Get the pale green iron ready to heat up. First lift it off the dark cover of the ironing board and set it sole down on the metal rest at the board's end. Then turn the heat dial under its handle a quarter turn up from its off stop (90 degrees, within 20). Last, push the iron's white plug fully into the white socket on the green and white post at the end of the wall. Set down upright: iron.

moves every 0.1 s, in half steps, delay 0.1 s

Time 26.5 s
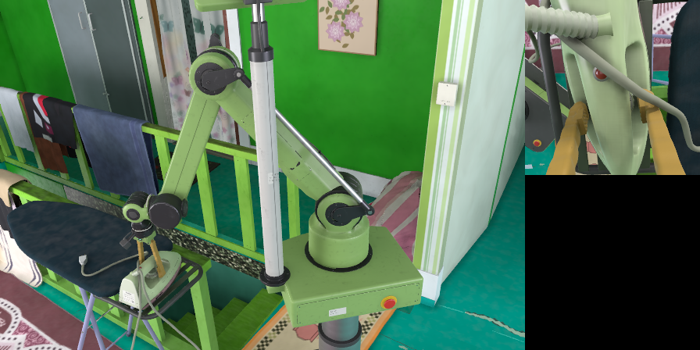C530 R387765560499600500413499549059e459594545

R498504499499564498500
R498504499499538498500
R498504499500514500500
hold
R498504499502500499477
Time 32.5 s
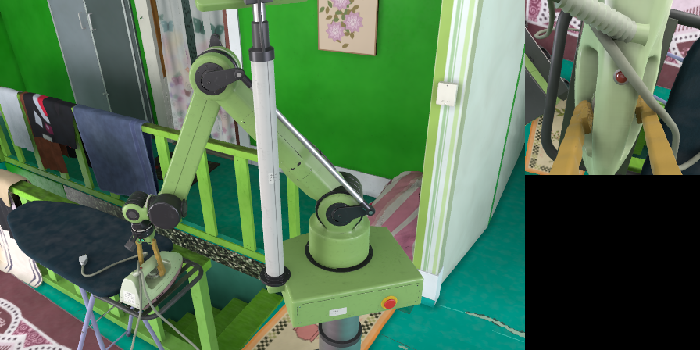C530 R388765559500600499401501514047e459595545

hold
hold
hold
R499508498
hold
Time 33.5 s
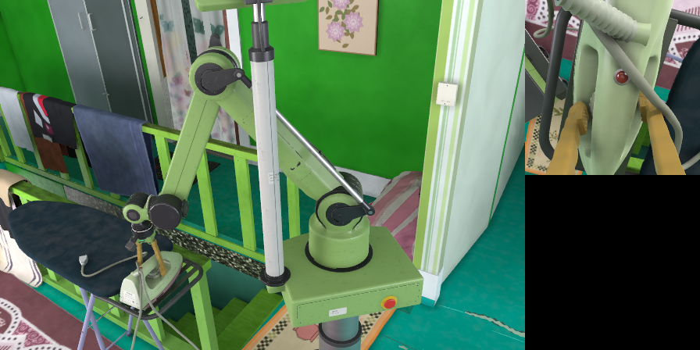C530 R387765559500600500401500514060e459595545

R499472498
R499434498502502499500
R499414498504512499500
R495416497504524501487
R484426502507542504500
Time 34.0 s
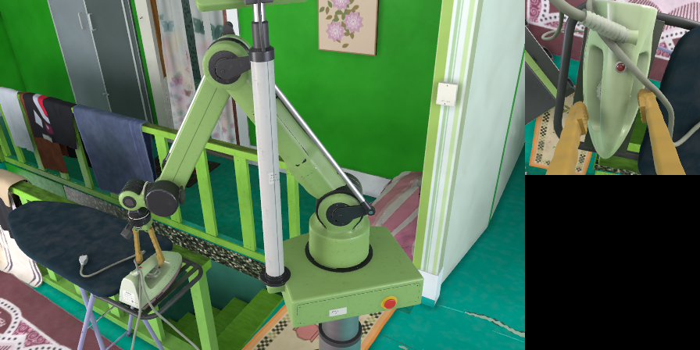C530 R388753559500600501402500518059e468587543

R475436507512556505500
R455456510512562507500
R440472514513564509500
R430490516513564509500
R427502515511564511500
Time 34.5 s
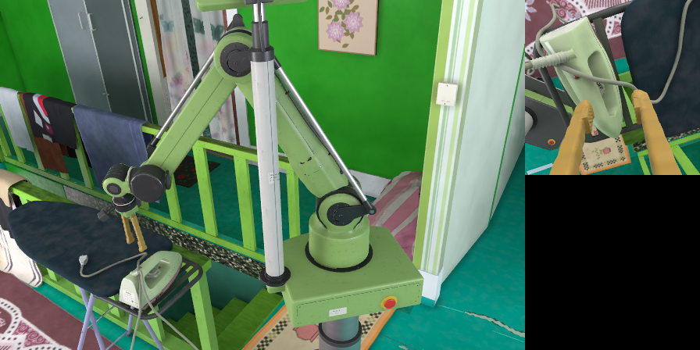C530 R379737562498599511423491563046e476582540

R426508517512564515500
R428510519512562515500
R426512517511562518500
R426512517511562520500
R428510517510560522500
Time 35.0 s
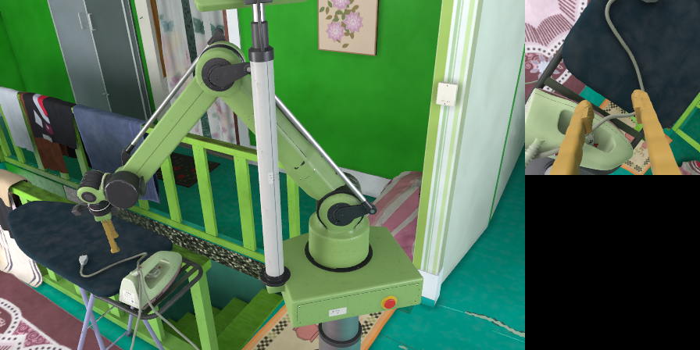C530 R357738567496597525481475595046e464590539

R425510516510560522500
R428510517510560524500
R426510517509560527500
R426510517510558528500
R426512517508558529500
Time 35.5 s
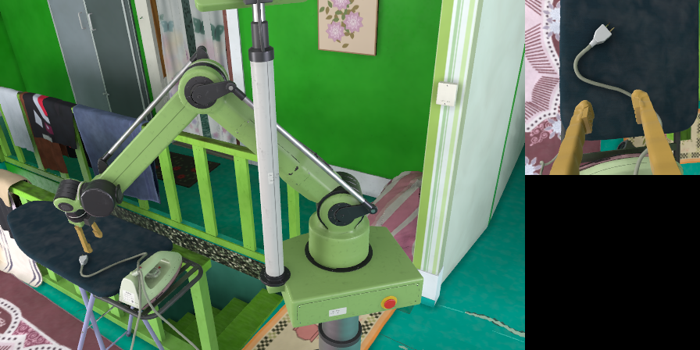C530 R339740572493593535536469588046e452601538

R428518519508558531500
R433524522509556533500
R440536524507554535500
R451548525507554535500
R467556525504548532500
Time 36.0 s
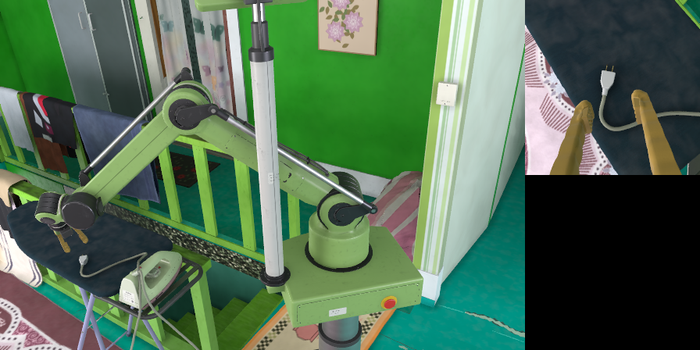C530 R319746579489587548587485547046e440614538

R479560524503538528500
R490558523503522518500
R492556519502508506500
R495536512
R497514505
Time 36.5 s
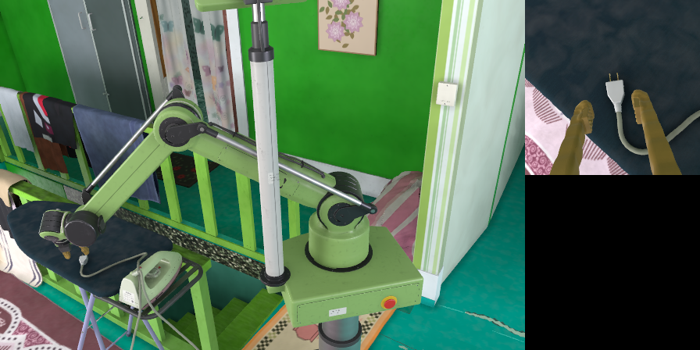C530 R315761585487584553597500524046e431626540

R499504498
hold
hold
hold
R497522511500504500497
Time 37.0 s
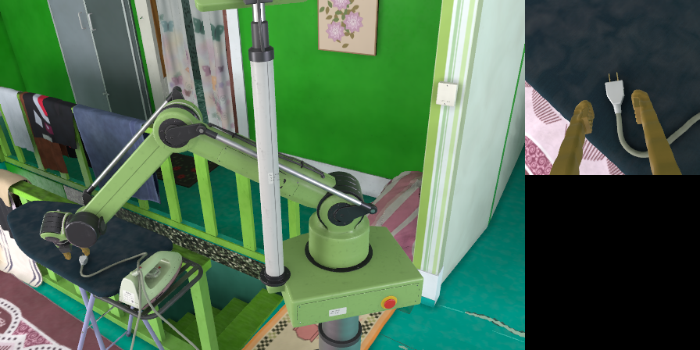C530 R315762585487584553597500525046e431627540

R496538524500506500500
R495542526500506500500
R495536520500504500500
R496530516
R495526514
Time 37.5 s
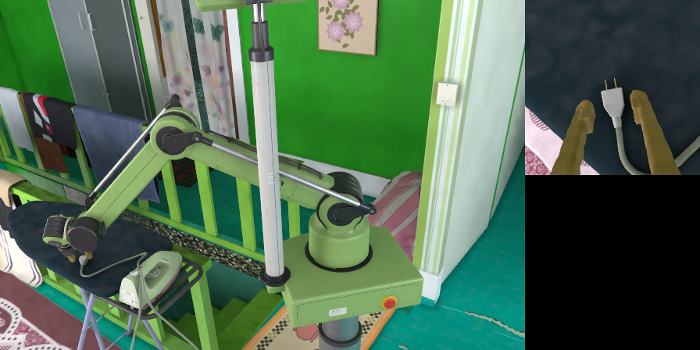C530 R314770591489584553598500520043e427634543

R497524511500502500500
R496522509
R497514505
hold
R499504498500500500460
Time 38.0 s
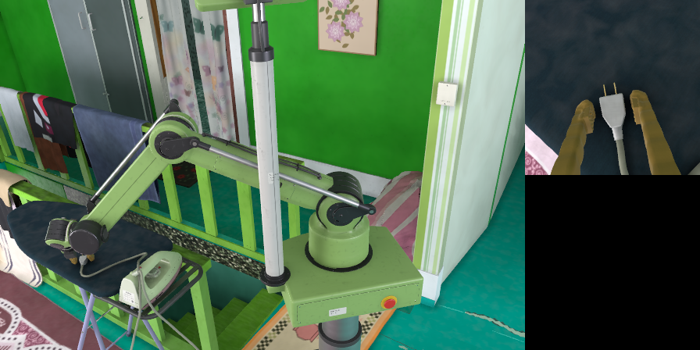C530 R314774594489584553598500520043e426638545

R498504499500500500460
R498502499500500500460
hold
R499504498502500499462
hold
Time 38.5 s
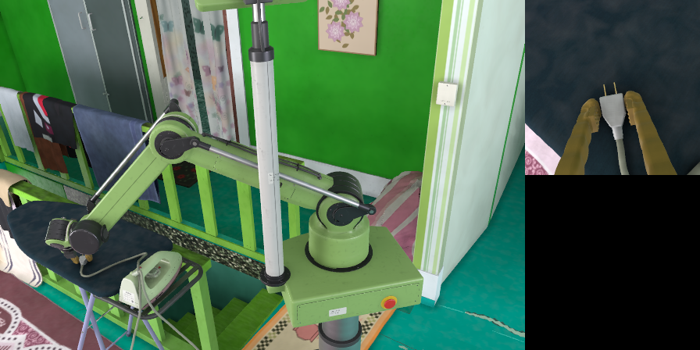C530 R314774594489584553598500520027e426638545

hold
hold
R498498499
R498468499
R499434498
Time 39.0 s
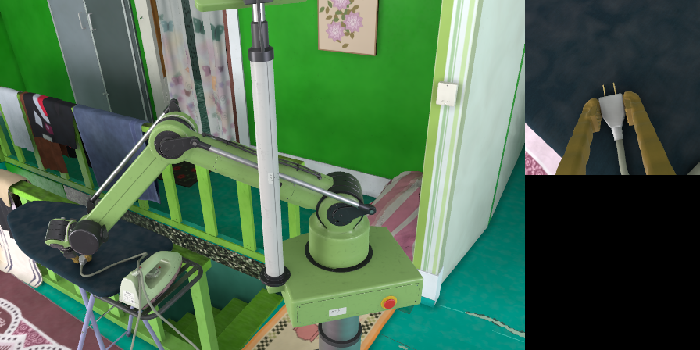C530 R314774594489584554598500520025e426638545

R504410499
R506402500
R513398503
R522400507
R534406510
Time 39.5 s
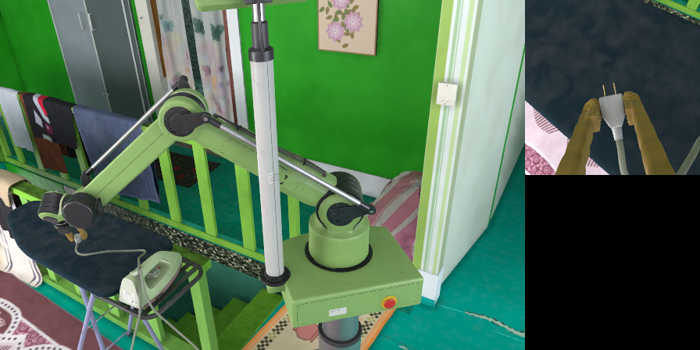C530 R316746595489584553598500520025e435621544

R543408514
R552414515
R558420516
R563424519
R567424520
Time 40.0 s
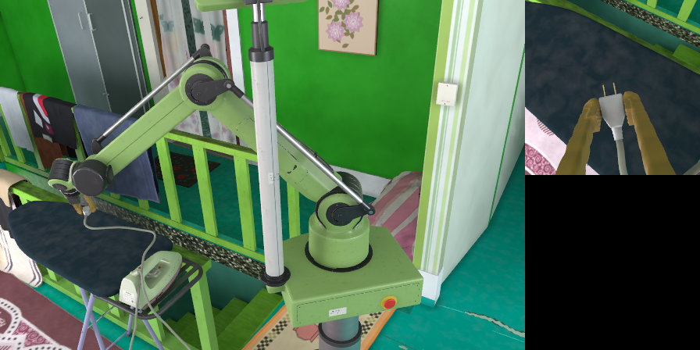C530 R330721599489584553598501520025e452601545

R567424520499500498500
R563428519
R554440515
R540454510
R520476505
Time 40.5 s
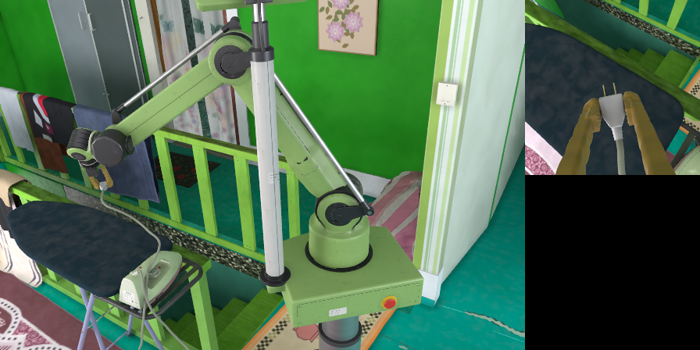C530 R348701605489584553598500520025e472585545

hold
hold
hold
hold
hold
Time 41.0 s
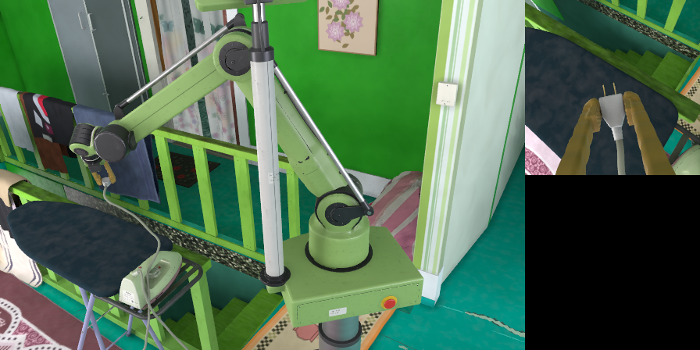C530 R350699606489584553598500520025e476583545

hold
R497504497
hold
hold
hold
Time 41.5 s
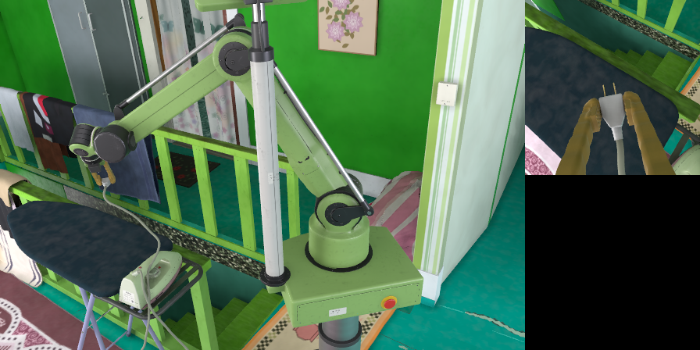C530 R349700606489584553598500520025e475583545

hold
hold
hold
hold
hold
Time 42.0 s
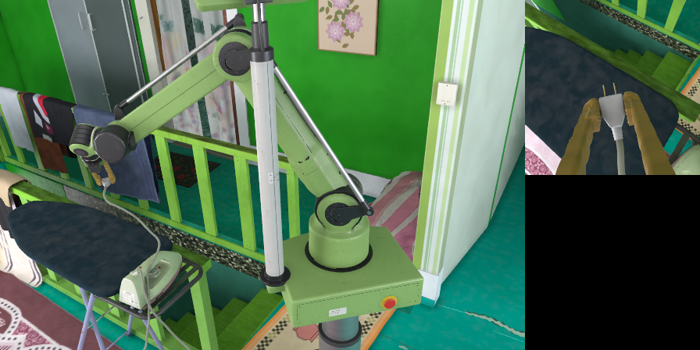C530 R349700606489584553598500520025e475583545

hold
hold
hold
hold
hold
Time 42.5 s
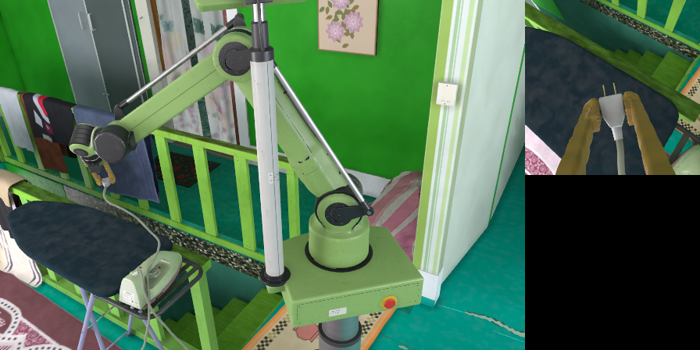C530 R349700606489584553598500520025e475583545

hold
hold
hold
hold
hold
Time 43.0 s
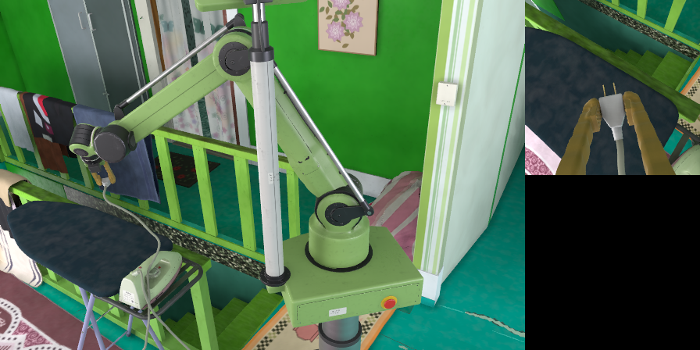C530 R349700606489584553598500520025e475583545

hold
hold
hold
hold
R537502521499502498500
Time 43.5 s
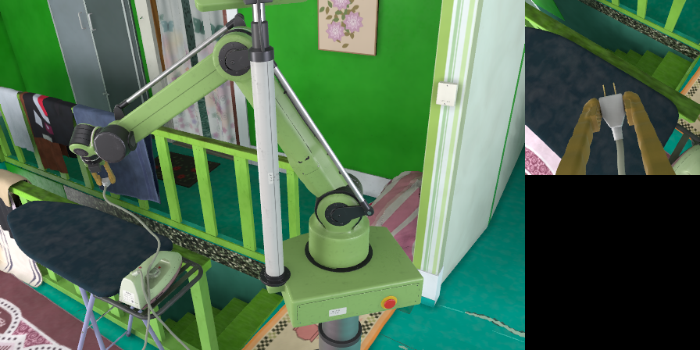C530 R349700606489584553598500520025e475583545

R576500546497506497500
R600496558495508497500
R603496562495510495500
R608496563495510495500
R610496564497510497500
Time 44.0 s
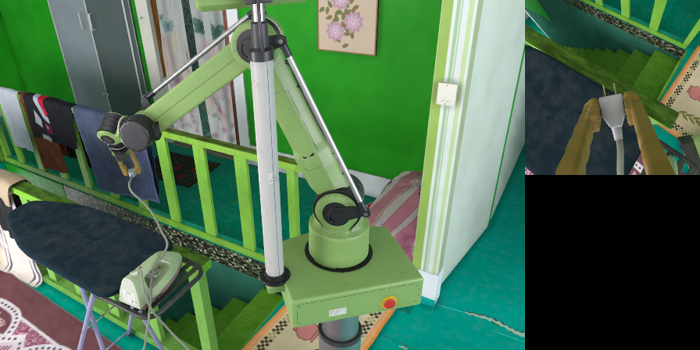C530 R372699620494586550599499513025e488577548

R608496563497510497500
R605498561497510497500
R606498563497510497500
R606496563497510497500
R606496563497510497500
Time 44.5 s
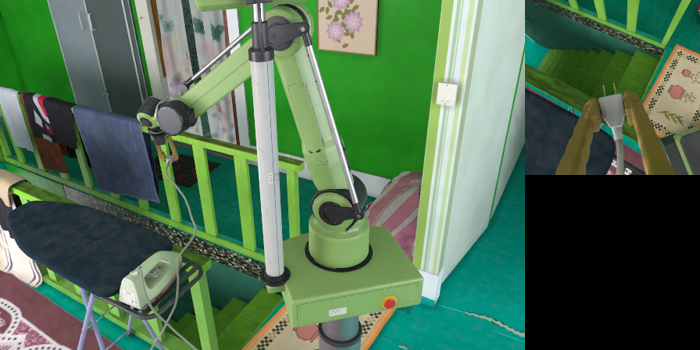C530 R403697639500588547600498505025e505571550

R606496563497510497500
R605496561498510499500
R605494561499510498500
R608494563499510498500
R605496561499510498500
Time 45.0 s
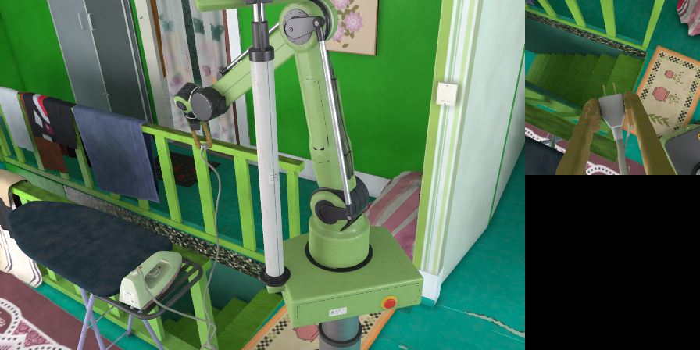C530 R433696658504590544600498496025e520567549

R607496561499510498500
R607494561499510498500
R608494558499510498500
R608494556501510498500
R609494554501510498500
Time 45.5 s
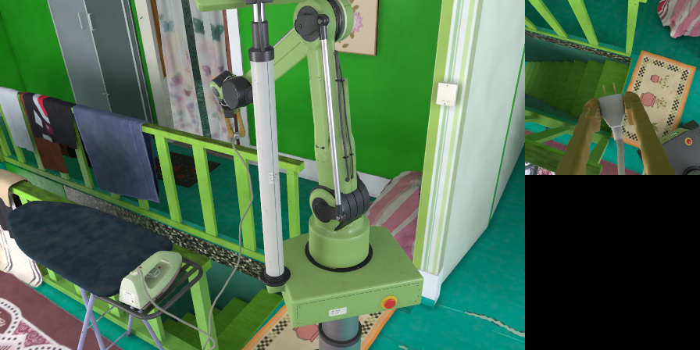C530 R460694674506591541599498488025e529566547

R612494549502510499500
R615492544502510499500
R618492539501510498500
R620494532501510498500
R621494526501510498500
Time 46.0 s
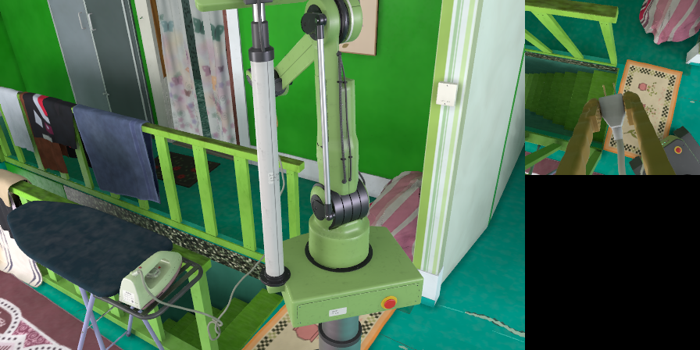C530 R493693688509591541598500479025e534566544

R623492521501510498500
R622492517501510498500
R623494511501510498500
R624492507503512497500
R625492502503512497500
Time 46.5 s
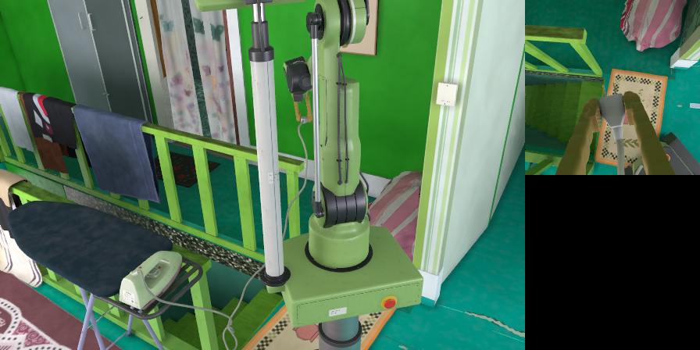C530 R531691694512591541595501470025e538565541

R626492500503510495500
R626492498503510495500
R626492498501512498500
R626492498501512498500
R628492497503512495500
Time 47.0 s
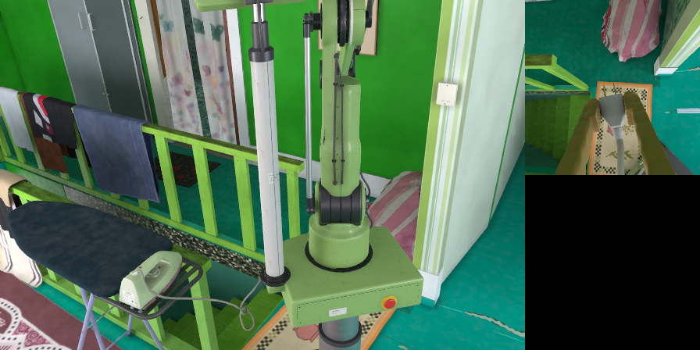C530 R563690694515590541592502462025e539565539

R627492495503512495500
R627492495503510495500
R628492497503510495500
R627492495502512493500
R627492495502512493500
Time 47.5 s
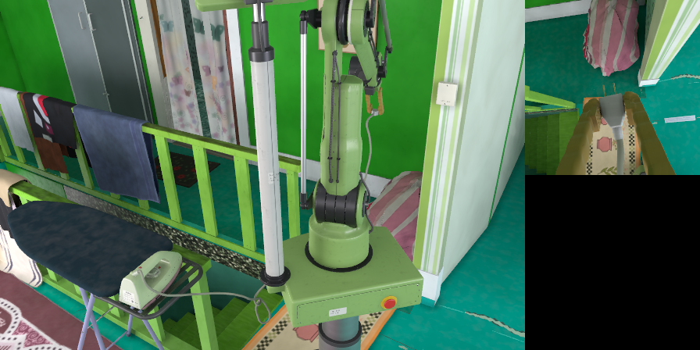C530 R602688694521588542588502452025e542565543

R627492495503512495500
R629490495503508495500
R629492495501506496500
R627492495
R623492496
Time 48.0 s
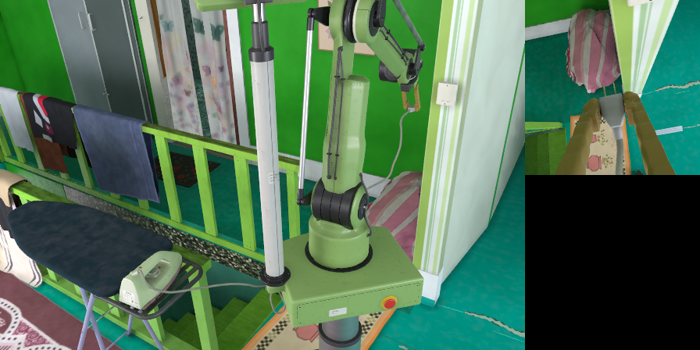C530 R637686693526587542584501445025e550567552

R608494494
R585494494
R547496496
hold
hold
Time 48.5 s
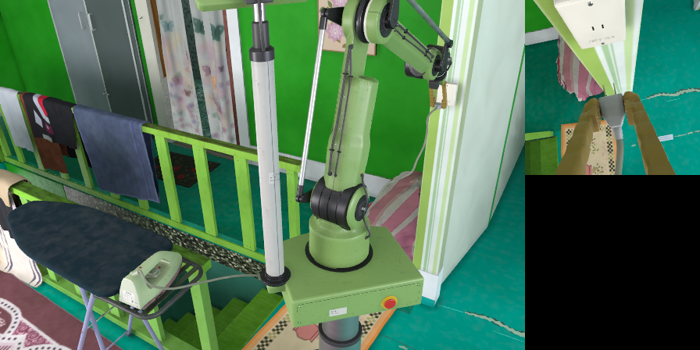C530 R660685693527587542584500445025e559569560

hold
R499498498
hold
R499496498
R501492498
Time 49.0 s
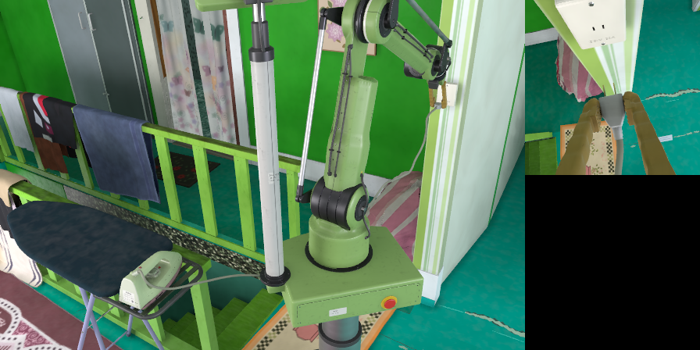C530 R660685693528587542583500445025e559569560

hold
hold
hold
hold
hold
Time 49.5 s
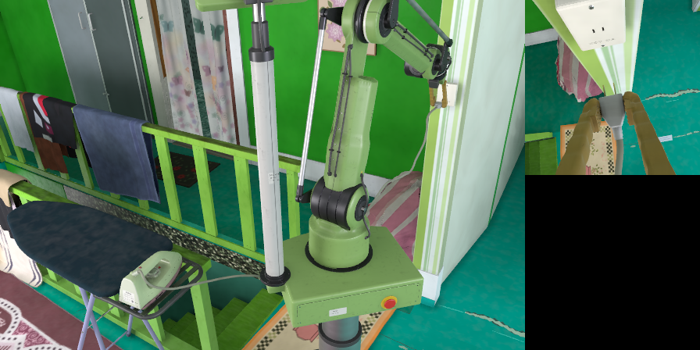C530 R660685693528587542583500445025e559569560

hold
hold
hold
hold
hold
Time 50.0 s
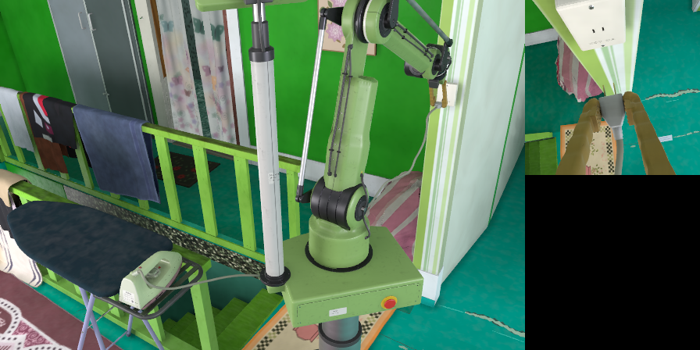C530 R660685693528587542583500445025e559569560

hold
hold
hold
hold
hold
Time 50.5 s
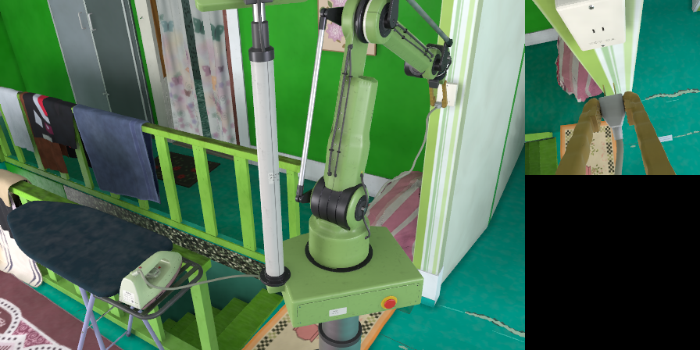C530 R660685693528587542583500445025e559569560

hold
hold
hold
hold
hold
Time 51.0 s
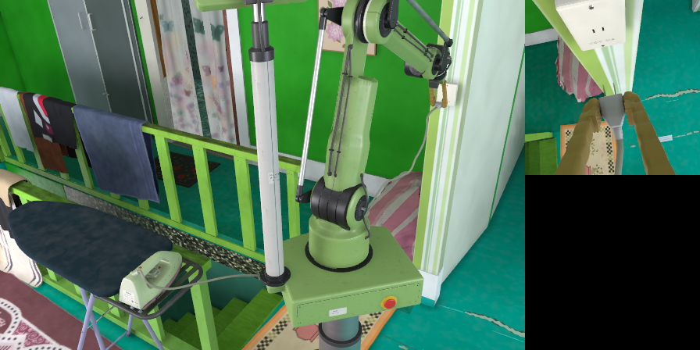C530 R660685693528587542583500445025e559569560

hold
hold
hold
hold
hold
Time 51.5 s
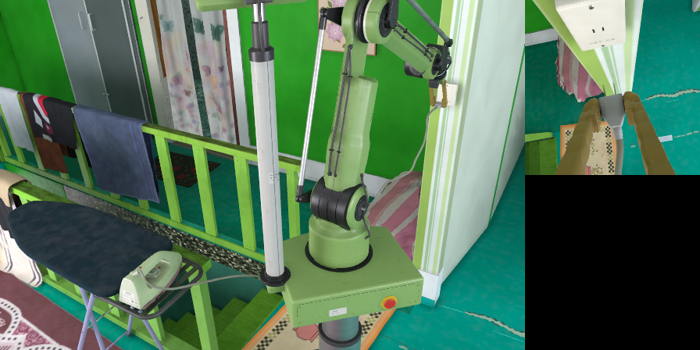C530 R660685693528587542583500445025e559569560

hold
hold
hold
hold
hold
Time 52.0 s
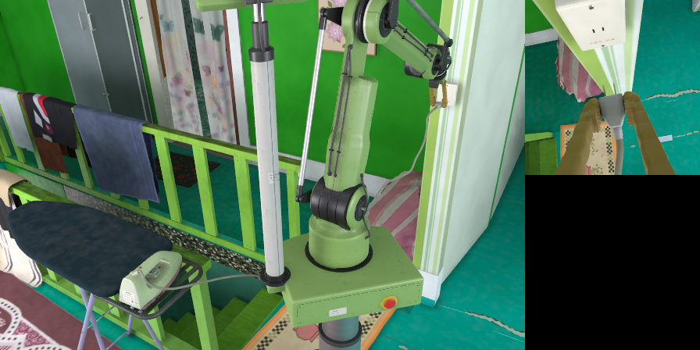C530 R660685693528587542583500445025e559569560

hold
hold
hold
hold
hold
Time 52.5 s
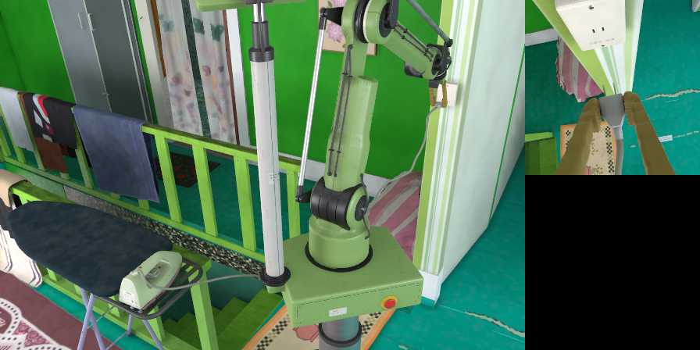C530 R660685693528587542583500445025e559569560

hold
hold
hold
hold
hold
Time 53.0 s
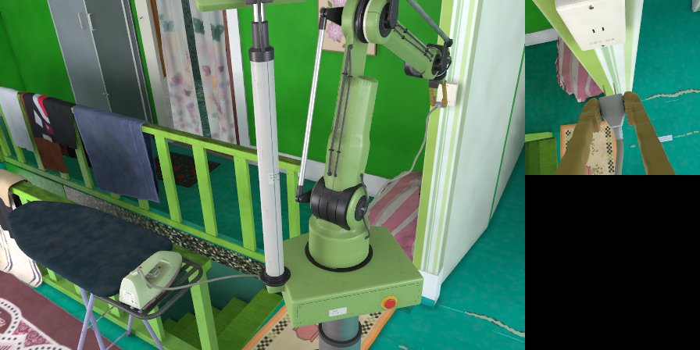C530 R660685693528587542583500445025e559569560

hold
hold
hold
hold
hold
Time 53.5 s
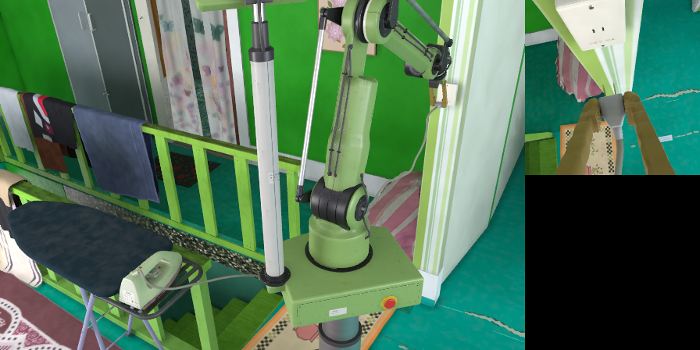C530 R660685693528587542583500445025e559569560

hold
hold
hold
hold
hold
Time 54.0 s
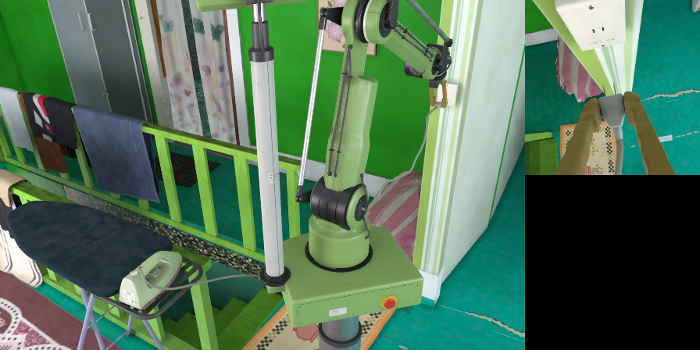C530 R660685693528587542583500445025e559569560

hold
hold
hold
hold
hold
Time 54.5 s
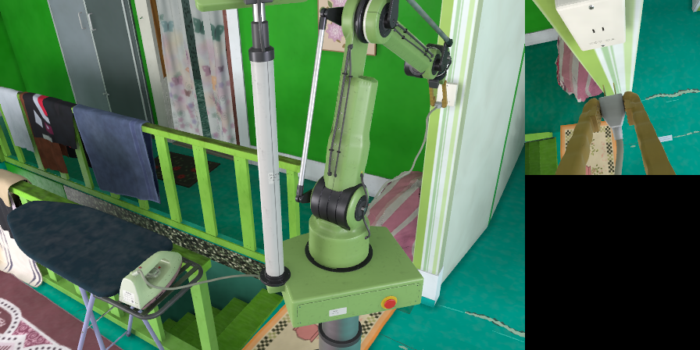C530 R660685693528587542583500445025e559569560

hold
hold
hold
hold
R507498511501500498500
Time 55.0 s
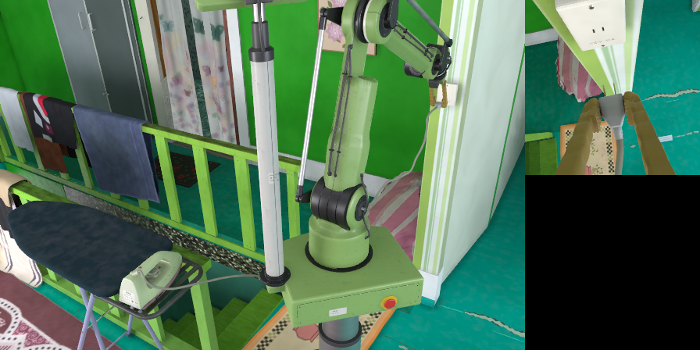C530 R660685693528587542583500445025e559569560

R516496523
R520496530503502497500
R518496528
R517496526503500497500
R520496528503500497500
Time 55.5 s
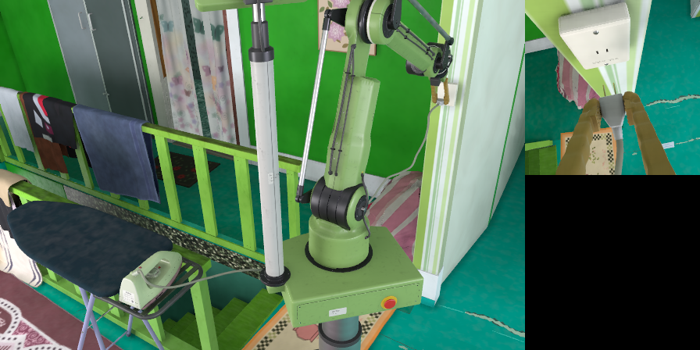C530 R664684700530585543583500444025e562571564

R517496526505502497500
R514496523
R509496512
R502496501502500499500
R499498498
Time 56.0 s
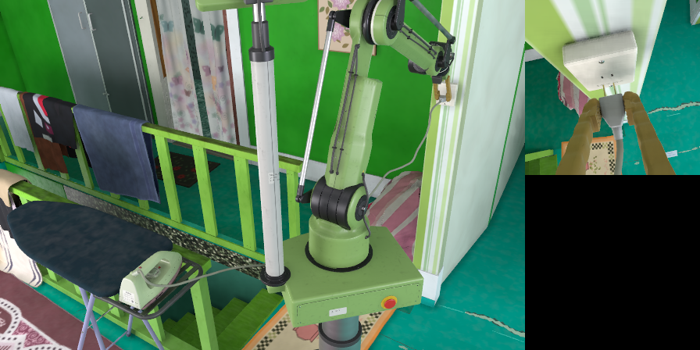C530 R669684707532583545582500443025e566573568

hold
hold
hold
hold
hold
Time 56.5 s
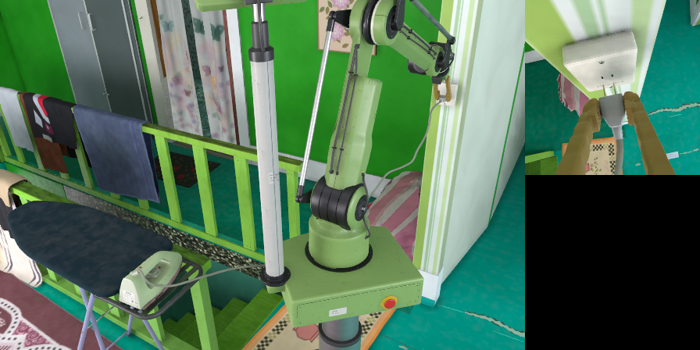C530 R669684707532583546582500443025e566573568

hold
hold
hold
hold
hold
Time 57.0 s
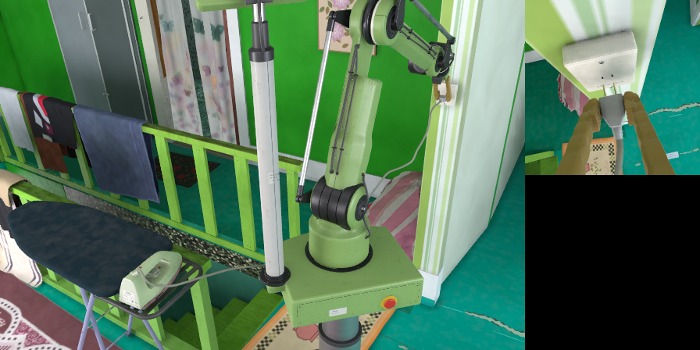C530 R669684707532583546582500443025e566573568

hold
hold
hold
hold
hold
